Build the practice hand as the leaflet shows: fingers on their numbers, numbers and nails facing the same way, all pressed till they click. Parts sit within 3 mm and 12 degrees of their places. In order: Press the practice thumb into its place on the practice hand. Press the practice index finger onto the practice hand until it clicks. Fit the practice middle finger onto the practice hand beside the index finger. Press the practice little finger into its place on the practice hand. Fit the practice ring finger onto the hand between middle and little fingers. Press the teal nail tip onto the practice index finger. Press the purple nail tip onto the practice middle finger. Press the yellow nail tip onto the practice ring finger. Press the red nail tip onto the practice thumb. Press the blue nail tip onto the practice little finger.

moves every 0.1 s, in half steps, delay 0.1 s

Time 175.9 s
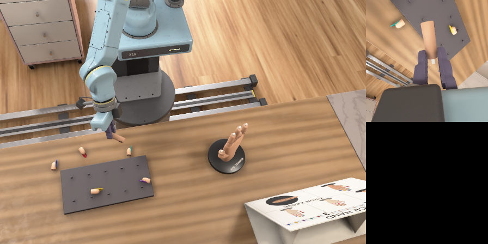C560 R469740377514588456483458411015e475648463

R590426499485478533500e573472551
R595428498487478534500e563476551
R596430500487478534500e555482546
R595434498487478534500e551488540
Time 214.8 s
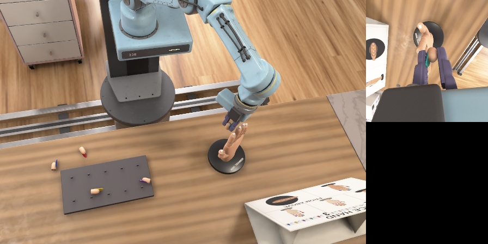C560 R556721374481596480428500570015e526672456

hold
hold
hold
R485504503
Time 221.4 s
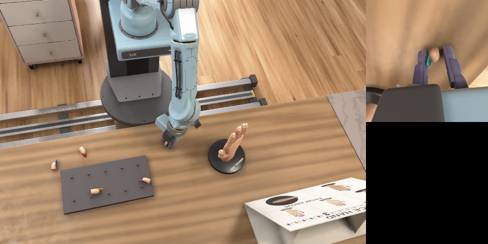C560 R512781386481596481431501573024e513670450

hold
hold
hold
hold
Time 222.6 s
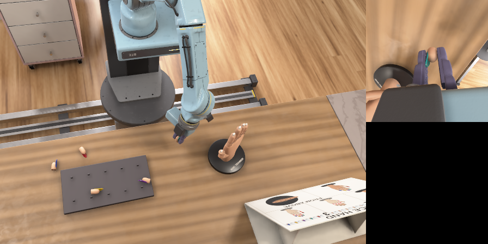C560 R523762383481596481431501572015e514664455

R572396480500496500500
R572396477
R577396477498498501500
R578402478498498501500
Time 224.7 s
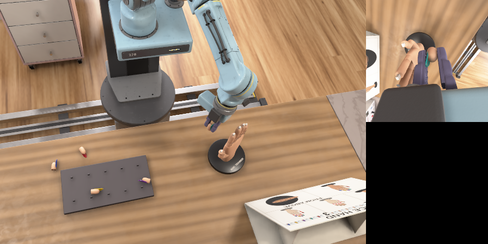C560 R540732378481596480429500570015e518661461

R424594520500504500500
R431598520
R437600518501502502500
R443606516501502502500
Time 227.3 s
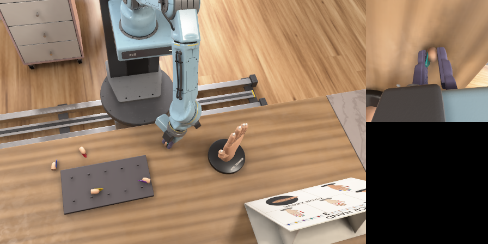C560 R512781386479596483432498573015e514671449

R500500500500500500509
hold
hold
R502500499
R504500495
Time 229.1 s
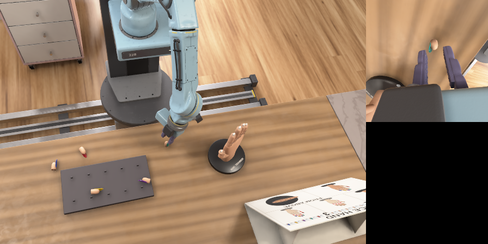C560 R512770386481596482431500573024e511665453

R502526499500502500500
R502536499
R500536500
R498532501
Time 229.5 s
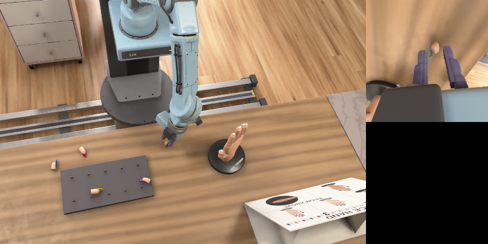C560 R513776385481596482432500573024e512668451

R498522501
R498512501
hold
hold
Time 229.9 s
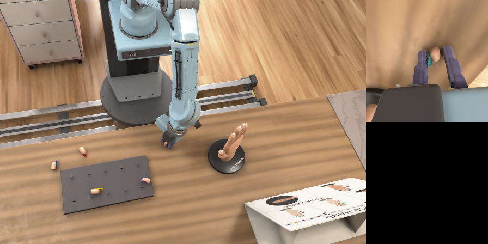C560 R512781386481596482432500573024e513671450

R500500500
hold
R500500500499500498476
hold
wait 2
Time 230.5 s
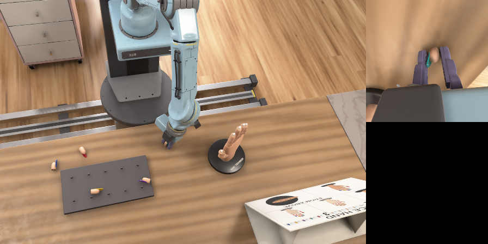C560 R512781386481596481432501573016e513670450

hold
R502494499
R504482499
R516460496
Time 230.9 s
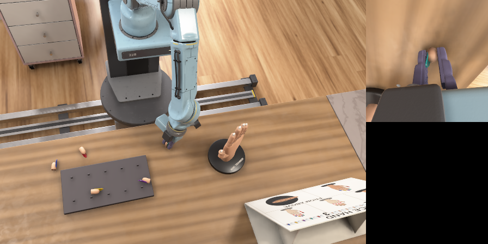C560 R512780386481596481432501573015e513670450

R531438492
R548416488500498503500
R560404484
R568398481500498500500
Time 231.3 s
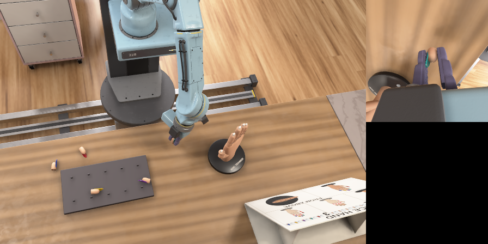C560 R519767384481596481431501573015e514665455

R571392479500496500500
R574394479
R574398479500498500500
R577398477500498500500
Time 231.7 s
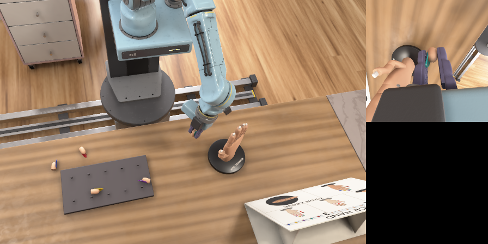C560 R534744380481596481430501571015e518662460

R581404476500496500500
R577428477
R565454481
R547480486
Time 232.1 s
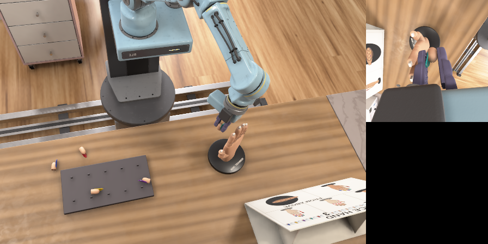C560 R551724375481596480428500570015e524668458

R526498491500498500500
R511504495
hold
hold
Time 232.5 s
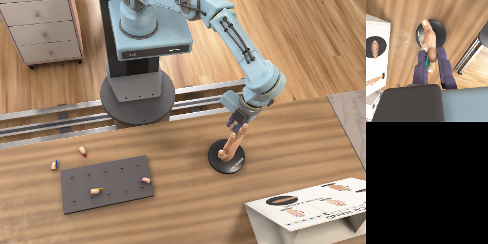C560 R558721373482596480428500569015e528675455

R486504505
R468508511
R446518514500502500500
R430534519
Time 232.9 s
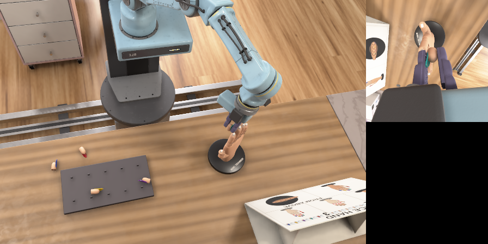C560 R555722374482596480428500569015e526671457

R418556522500502500500e454448521
R413570526500504500500
R416584523501504502500
R421590524
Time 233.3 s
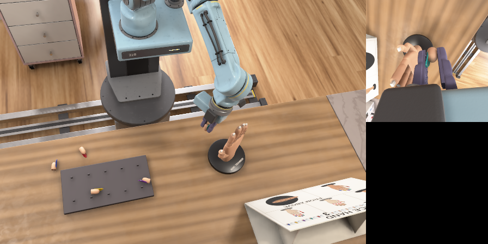C560 R538734379481596480430501571015e517660461

R425598522501502502500
R432600519501504502500
R440606516
R451604513500502500500
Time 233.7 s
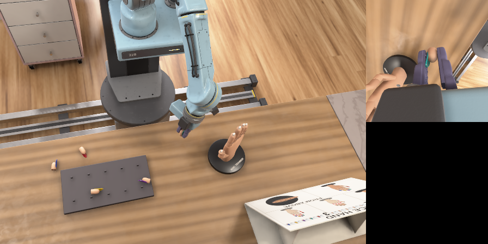C560 R521755383480596482431499573015e513660459

R461594511
R473576507500502500500
R486548505
R495528504
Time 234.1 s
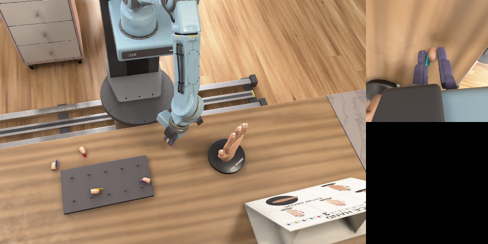C560 R513775386479596482432499574015e513668452

R498512501
hold
hold
hold
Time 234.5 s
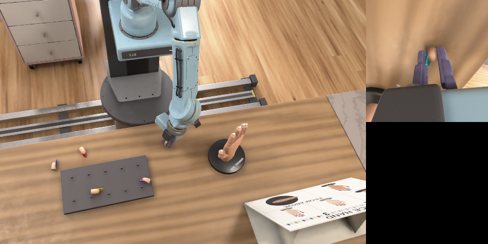C560 R512779386479596482432499574015e514670451

R502500499503500500500
R502504499
R500508500504500499500
R498508501503500500500
R498508501
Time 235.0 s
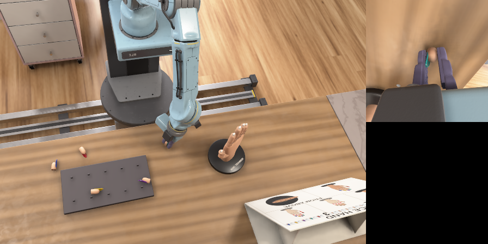C560 R512780386479597484432498574015e513671450

R500510500
R500510500
R500500500
hold
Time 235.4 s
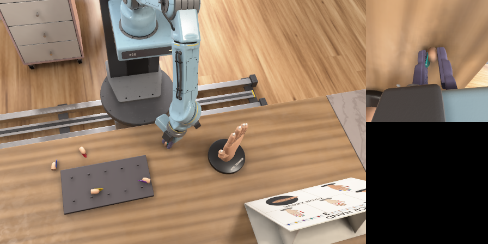C560 R512781386479596484432497574015e514671449

hold
hold
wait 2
R499500498500500500510
R499500498500500500509
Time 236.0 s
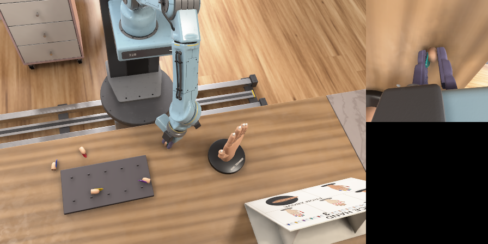C560 R512781386479596484432497574015e514671449

R500500500
hold
R502500499
R505500496
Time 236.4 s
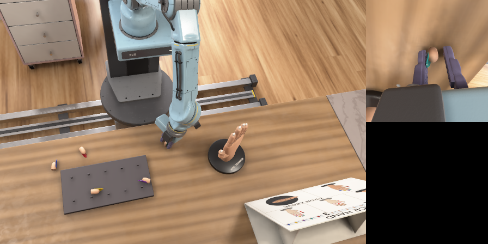C560 R512781386479596484432497574024e514671449

R506494495
R503484498
R500472500
R498462501499500498500
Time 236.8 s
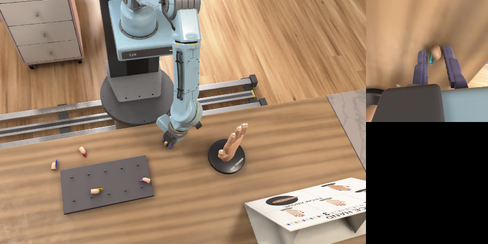C560 R513779385479596484432497574024e514671450

R498458501496498498500
R500466503496496498500
R500482503496496498500
hold
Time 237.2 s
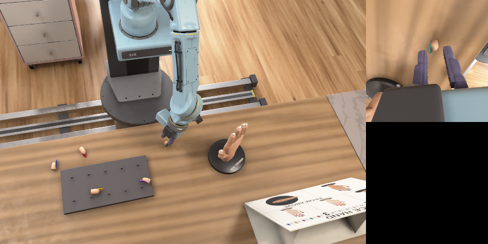C560 R512771386481596482431500573024e512665454

hold
hold
R502504499500502500500
R500512497
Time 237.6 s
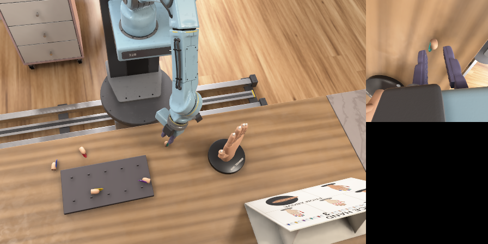C560 R512770386481596481431501572024e511664454

R500526497500502500500
R499536498
R500538500
R500532503
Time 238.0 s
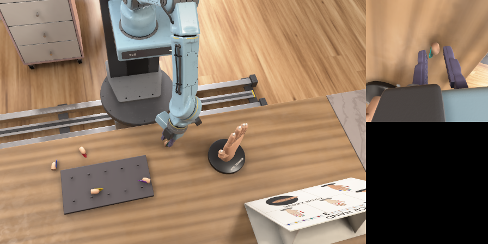C560 R512776385481596481432501573024e513667452

R500522503
R498512501
hold
hold
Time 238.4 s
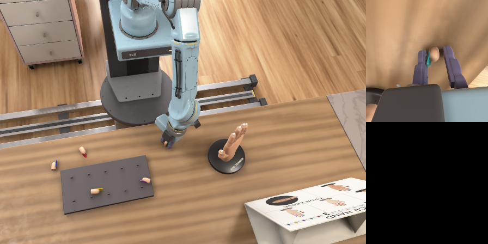C560 R512781386481596481432501573024e514670450

hold
R500500500500500500476
hold
hold
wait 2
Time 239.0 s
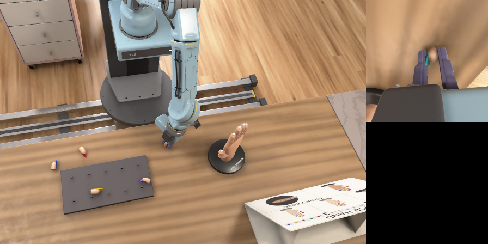C560 R512781386481596481432501573016e514670450

hold
R502496499
R503490500
R510472497
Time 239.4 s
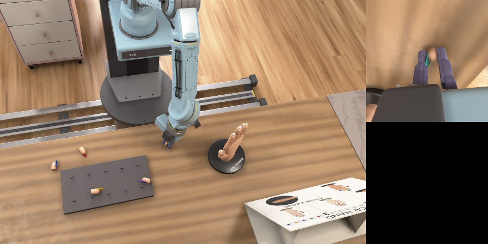C560 R512780386481596481432501573015e514670450

R523450494
R541426488500498500500
R557408486
R568396481500496500500
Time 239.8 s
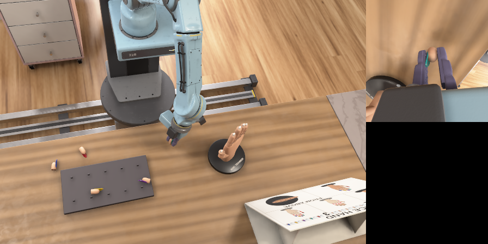C560 R517770384481596481431501573015e514666454

R572392480
R572394480500496500500
R574396479
R578396478498496501500
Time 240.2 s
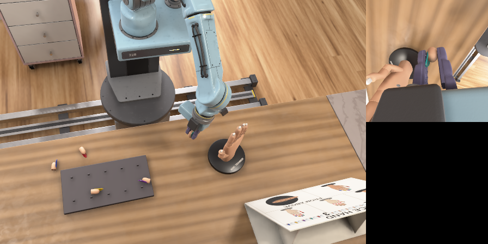C560 R532747380482596480429501571015e517662460

R581404479
R580414477500498500500
R572440477501498502500
R556466482
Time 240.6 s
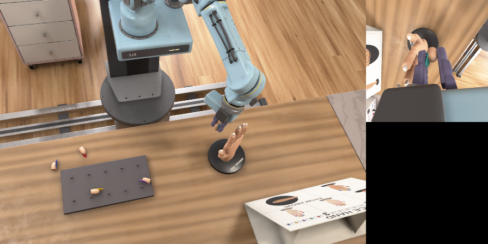C560 R550725376482596480428501569015e523666459

R535492490500498500500
R517502493
hold
R502502499
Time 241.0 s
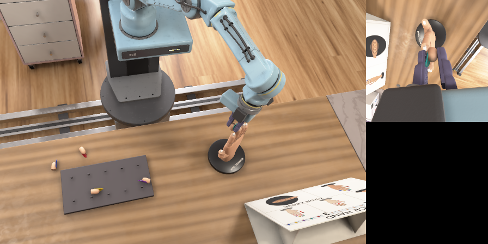C560 R558721373482596480427500568015e528675455

hold
hold
R485502503
R467506509
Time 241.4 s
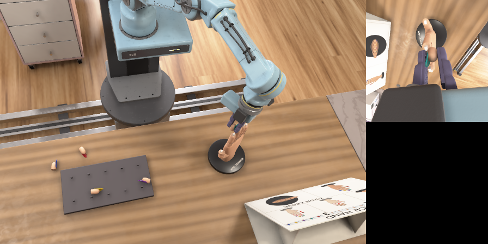C560 R559721373482596480427500568015e528675455

R444518515
R428536520500502500500
R416556523e455448520
R414572525501502502500
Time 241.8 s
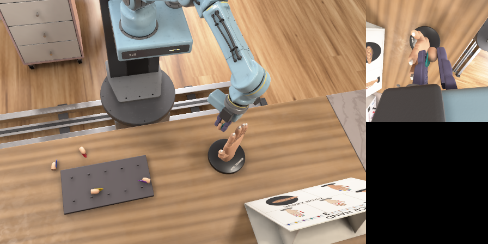C560 R547726376482596480427501569015e522665460

R414586525501504502500
R419592524
R426594521501502502500
R431600517501502502500
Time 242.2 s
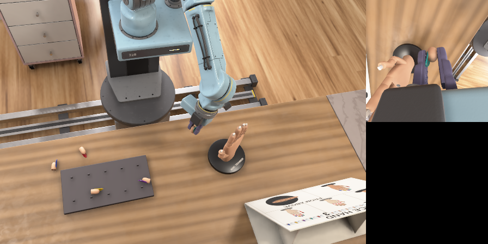C560 R529744381481596480429500570015e515659461

R440604516
R449604515502504499500
R464592511
R474576509501502502500
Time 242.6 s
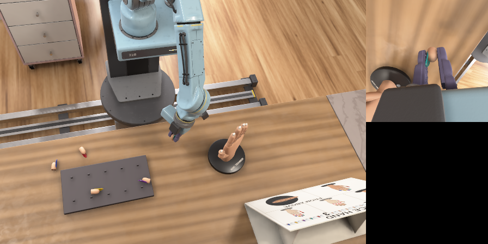C560 R515766385480596481430499572015e513664455

R486550505
R495530504
R498510501
R500502500
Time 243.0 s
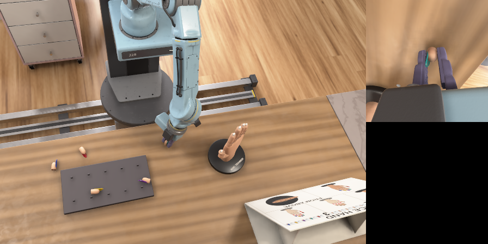C560 R512779386479596482431498572015e514669451

hold
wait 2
R500502500
R500504500502500499500
R500508500
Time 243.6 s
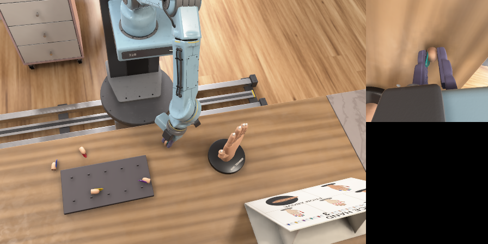C560 R512779386479596482431499572015e514670451

R500510500
R500510500
R500508500
R500500500
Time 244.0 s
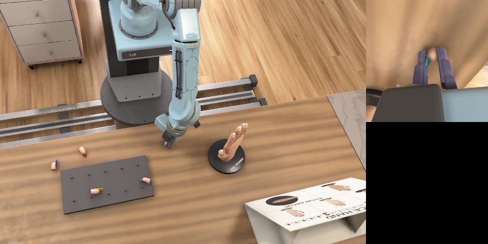C560 R512781386480596483431498572015e514671450

hold
hold
hold
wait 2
R500500500500500500510
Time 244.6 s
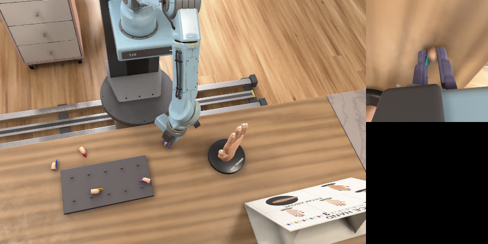C560 R512781386480596483431498572015e514671450

R500500500500500500509
hold
hold
hold
R502500496
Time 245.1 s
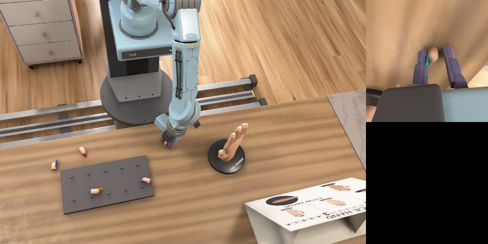C560 R512781386480596483431498572024e514671450

R505498494
R505490496
R502478499
R498466501
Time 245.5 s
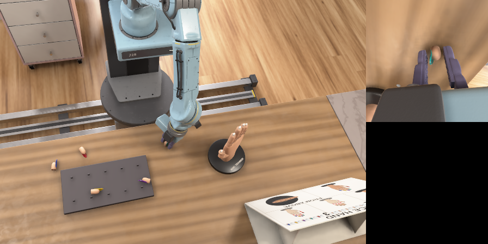C560 R512779385480596483431498572024e514671450

R498458501499500498500
R498462501498500497500
R498476501
R498490501
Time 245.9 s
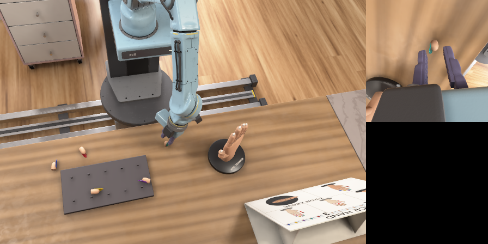C560 R512771386481596482431500572024e512666453

hold
R500500500
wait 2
R500506500
R502514499497502500500
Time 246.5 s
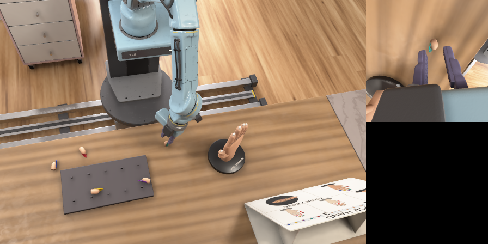C560 R512770386481596482431500572024e512665454

R502526499
R500534500
R500536500
R498532501
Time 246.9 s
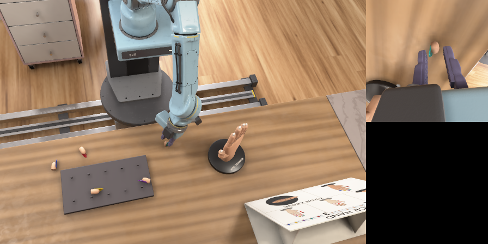C560 R512776386481596481432501573024e513668452

R498522501
R498512501
hold
hold
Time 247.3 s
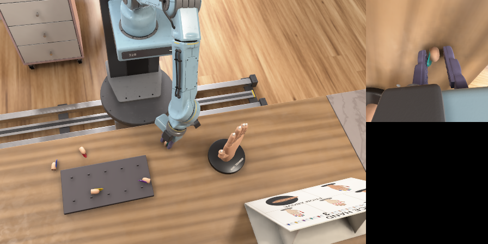C560 R512781386481596481432501573024e514670450

hold
R500500500502500499476
hold
hold
hold
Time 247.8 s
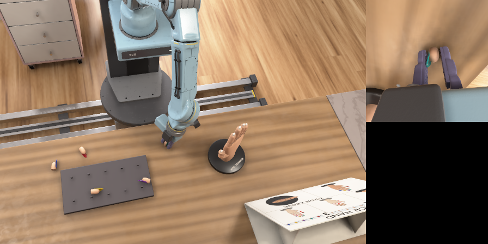C560 R512781386481596481432501573016e514670450

hold
hold
R502496499
R502490499
